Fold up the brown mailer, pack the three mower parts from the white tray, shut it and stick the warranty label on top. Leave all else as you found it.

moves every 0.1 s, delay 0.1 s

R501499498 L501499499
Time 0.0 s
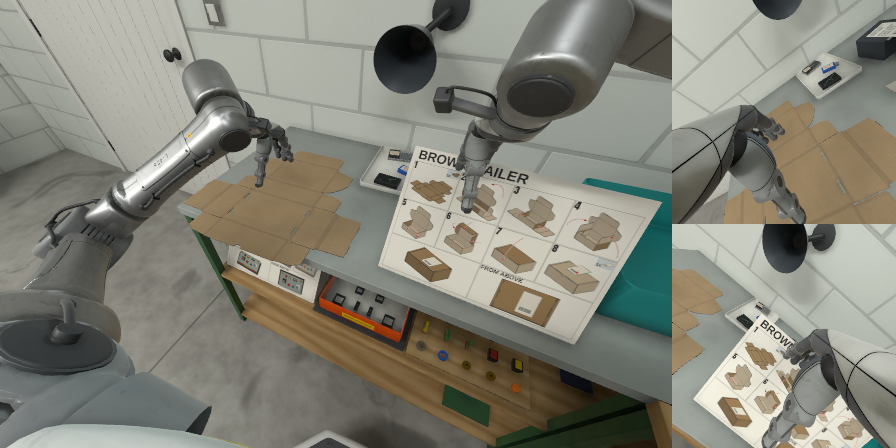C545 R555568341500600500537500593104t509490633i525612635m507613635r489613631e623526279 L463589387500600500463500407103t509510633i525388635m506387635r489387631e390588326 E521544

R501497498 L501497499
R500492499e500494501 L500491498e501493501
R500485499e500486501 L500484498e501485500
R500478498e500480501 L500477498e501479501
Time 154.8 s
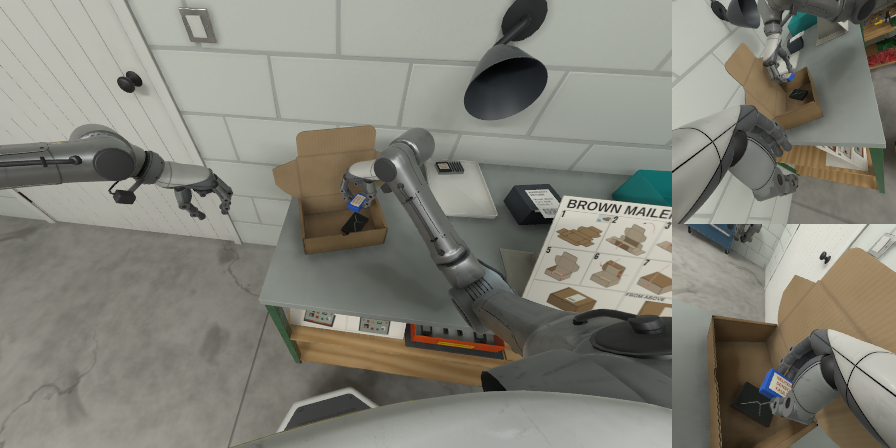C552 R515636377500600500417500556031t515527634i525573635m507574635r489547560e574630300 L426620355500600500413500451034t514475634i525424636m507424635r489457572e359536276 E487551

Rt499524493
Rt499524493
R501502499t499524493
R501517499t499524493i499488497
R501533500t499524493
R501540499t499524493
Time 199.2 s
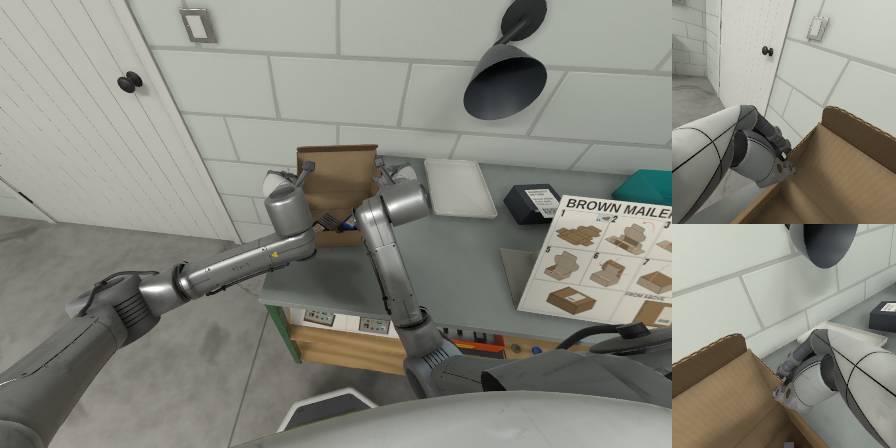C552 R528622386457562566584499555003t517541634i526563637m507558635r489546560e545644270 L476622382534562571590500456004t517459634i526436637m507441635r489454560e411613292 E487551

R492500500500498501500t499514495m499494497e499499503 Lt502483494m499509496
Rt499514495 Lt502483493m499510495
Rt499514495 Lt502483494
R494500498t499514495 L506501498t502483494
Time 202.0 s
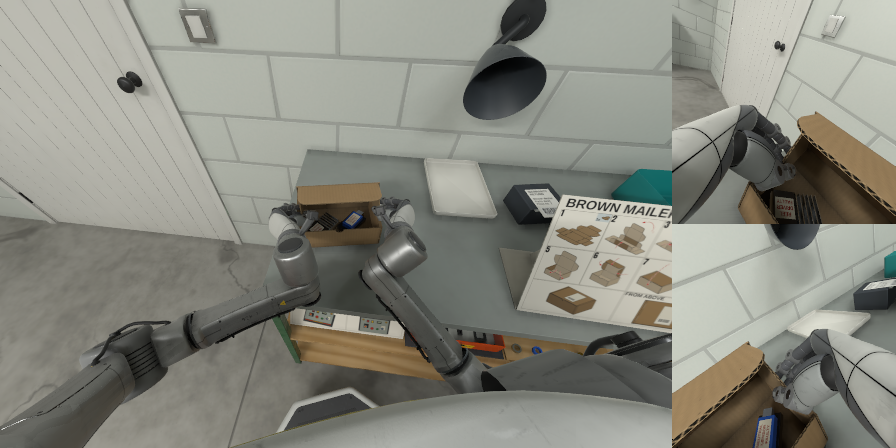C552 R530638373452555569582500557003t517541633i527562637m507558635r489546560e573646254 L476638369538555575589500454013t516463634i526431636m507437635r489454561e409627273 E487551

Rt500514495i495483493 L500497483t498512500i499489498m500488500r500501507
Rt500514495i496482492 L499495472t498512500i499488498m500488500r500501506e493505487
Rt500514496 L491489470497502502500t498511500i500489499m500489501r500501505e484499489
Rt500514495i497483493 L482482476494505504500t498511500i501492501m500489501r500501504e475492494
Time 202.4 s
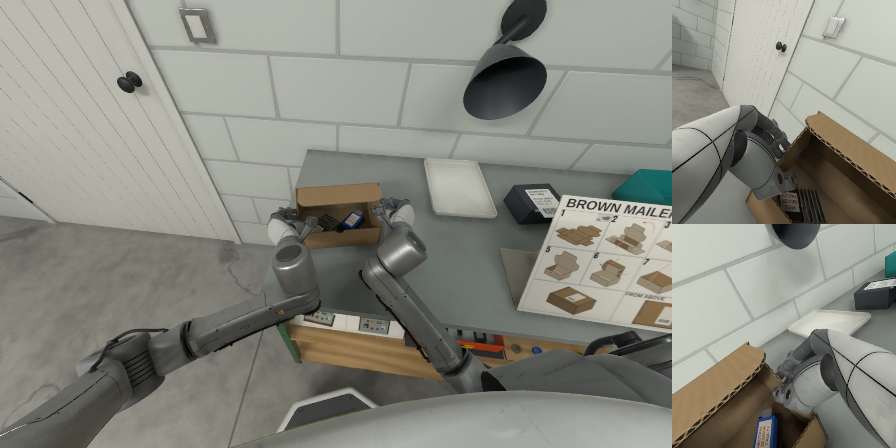C552 R530638373452555568582500558002t517541634i526560636m507557635r489546560e573646254 L475636360539556573588500453042t514478634i525417634m507421635r489456569e405629269 E487551

Rt500514495 L473476486490508506500t498510500i501494501m500490500r500501502e468483501
Rt500514495i496485494 L469473494488509508500t499506500e464475508
Rt500514495i496485494 L474474499490511509500i500499500
Rt500514495i496483493m500499500 L484478501492513510500
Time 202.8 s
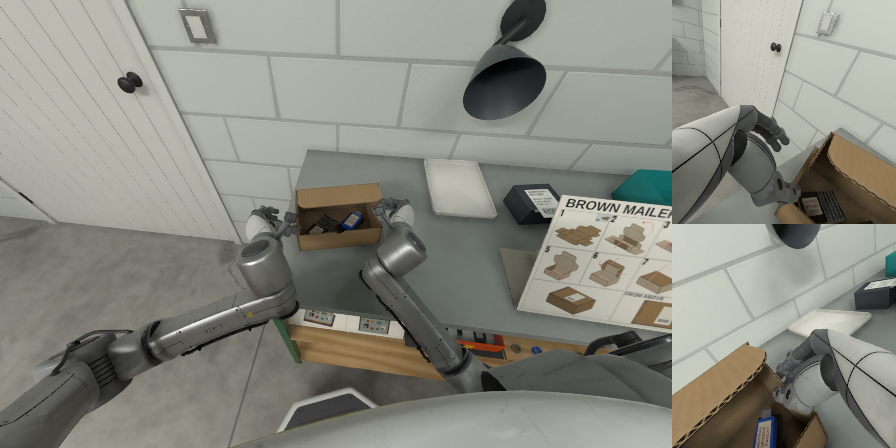C552 R530638373452555568582500558002t517541633i526560636m507557635r489546560e574646254 L465628356541569560582501443059t512487634i526411635m507412635r489456571e392620271 E487551

Rt500514495 L495482502495514511500
Rt499514495 L502485503497514511500
Rt499514496i496484494 L504487504497514511500e487475517
Rt499514496 L504486504498515511500e486473516
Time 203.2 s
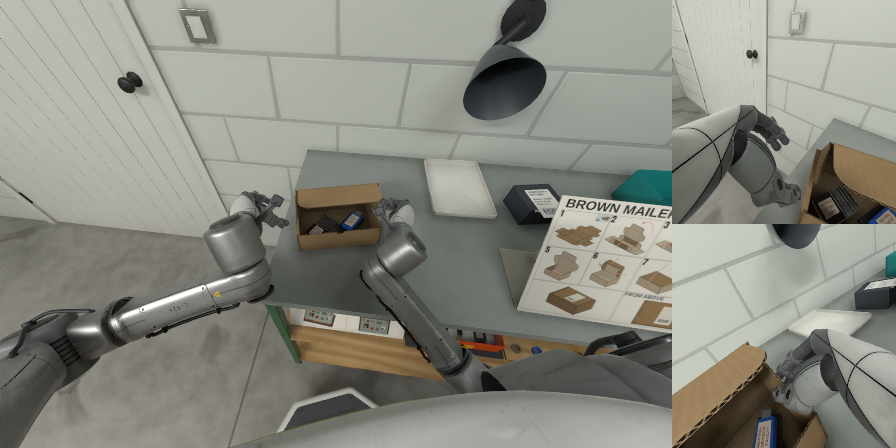C552 R530638373452555568582500558002t517541633i526560636m507557635r489546560e574646254 L463622356540579547568509427059t512487634i526412635m507412635r489457571e385609277 E487551

Rt499514495i496483493 L504486504498515510500e488474514
Rt499514495 L504487503497515510500e490474514
Rt499514495m500498499 L504487503497515510500e491473514
Rt499514495 L505487503498515510500e492473513
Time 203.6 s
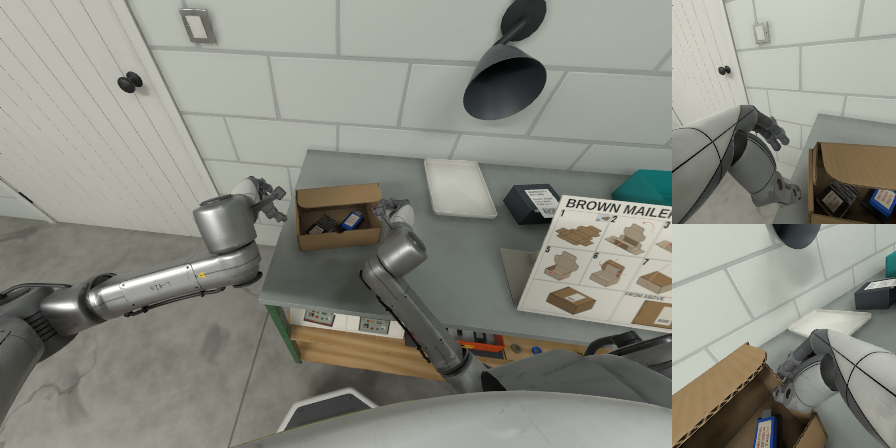C552 R530638373452555568582500558002t517541634i525560636m507557635r489546560e574646254 L464616358536587535548515414059t512487634i526412635m507412635r489457571e380598284 E487551

Rt499514495 L505487503498515510500
Rt499514495 L505486503498514511500
Rt499514495 L505486504498514511500
Rt499514495 L505487504497515510500
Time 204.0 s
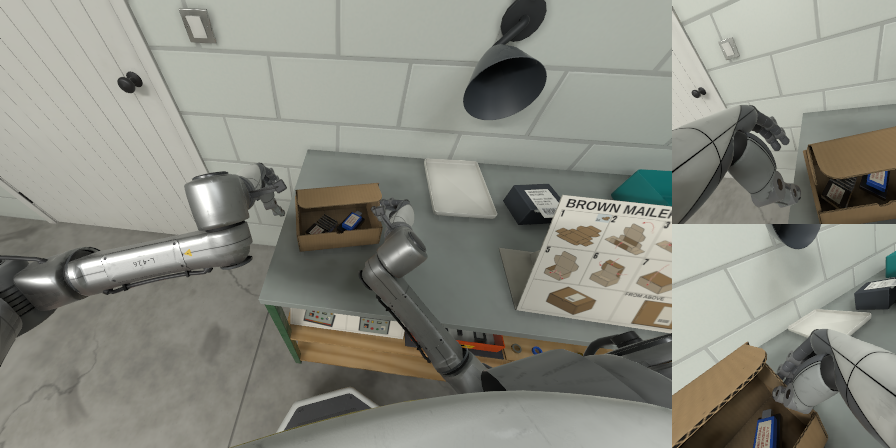C552 R530638373452555568582500558002t517541634i525560636m507557635r489546560e574646254 L466611359526593525523519405059t512487634i526412635m507412635r489457571e378587289 E487551

Rt499514495 L505487503497515510500
Rt499514495 L505487503498515510500
Rt499514495 L505487503498515510500
Rt499514495 L505487503497514510500e500468512
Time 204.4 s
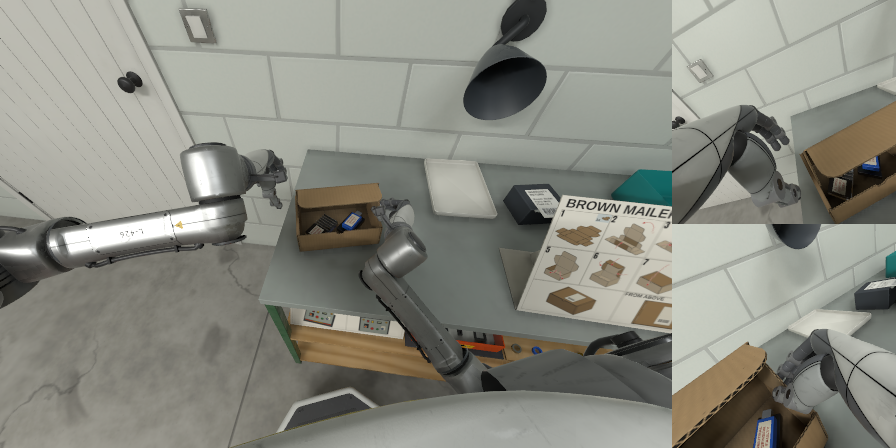C552 R530638373452555568582500558002t517541634i525560636m507557635r489546560e574646254 L468606361516597516498517401059t512487634i526412635m507412635r489457571e377575294 E487551

Rt499514495 L507487503497514511500
Rt499514495 L513488505496513510500
Rt498514495 L529493508491507508500
Rt498514495 L544499512487499505500
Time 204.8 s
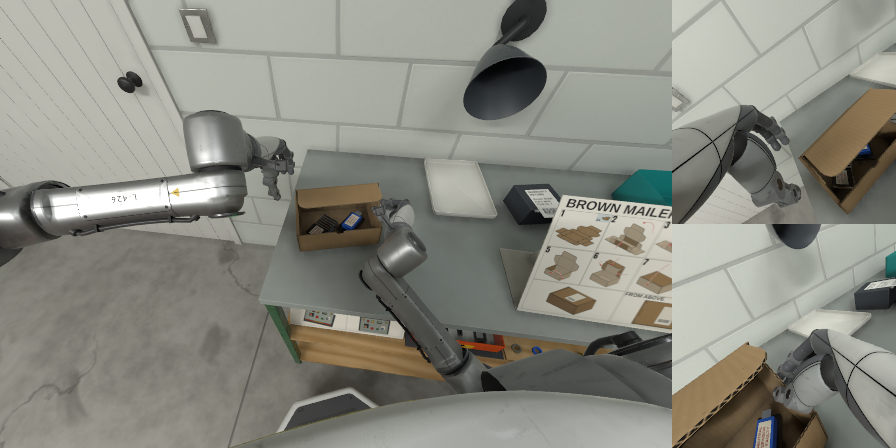C552 R530638373452555568582499558002t517541634i525560636m507557635r489546560e574646254 L474602363504600506480507402059t512487634i526412635m507412635r489457571e384563303 E487551

Rt498514495i498484493 L552503514486494504500
Rt498514495 L553505514486491502500
Rt498514495i497485494m500499500 L552505513486490501500e564491527
Rt498515495i497486494 L551505513486489501500
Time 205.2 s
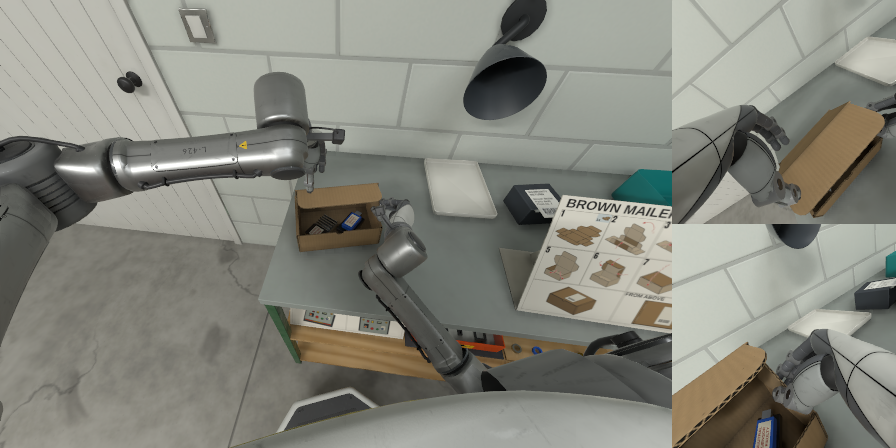C552 R530638372452555568582500558002t517540634i526559636m507557635r489546560e573646254 L496604368501599484491484402059t512487634i526412635m507411635r489457571e411559316 E487551

Rt498515495i497486494 L551506513487489502500
Rt498514495i497485494 L548506512488490501500
Rt498514495i496486495 L529503507493494500500
Rt498515495i496486494 L509501502498498500500
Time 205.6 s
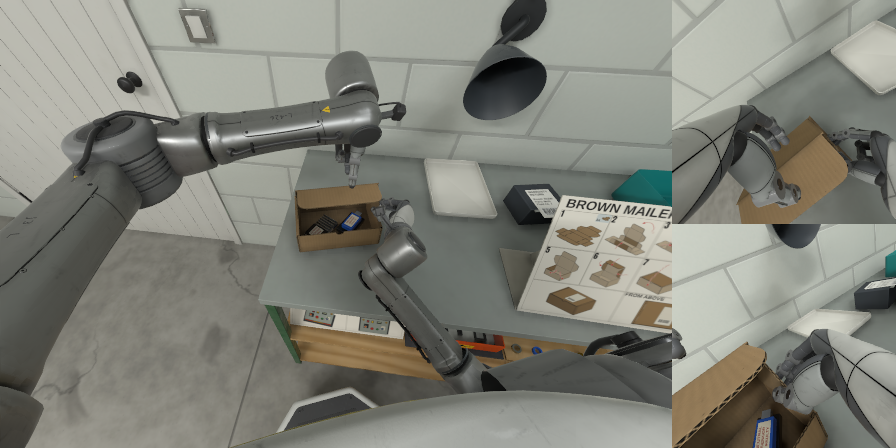C552 R529638372452555568582500558002t517540634i527560636m507557635r489546560e573646254 L514606372501594467504467406059t512487634i526412635m507411635r489457571e436557321 E487551

Rt498515495i496485494
Rt498514495 L497499499
Rt498514495
Rt498514496
